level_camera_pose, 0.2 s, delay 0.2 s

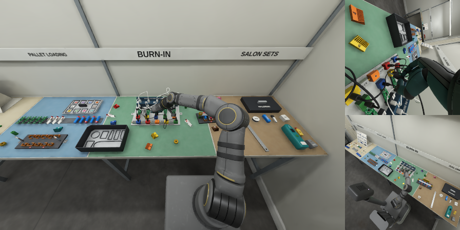R -105 572 538, -7 88 46, -99 -1 -15, 1, tips 15 28 90, 16 47 91, 6 38 53. Base. Head 0 48. Camera 698, 0 74 67, 100 0 0
R474643385493588546401499485001t500500500i500500500m500500500 B500500500 E500500

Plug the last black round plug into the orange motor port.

R471657391493586551401499487000t502514492i503487491m500500501
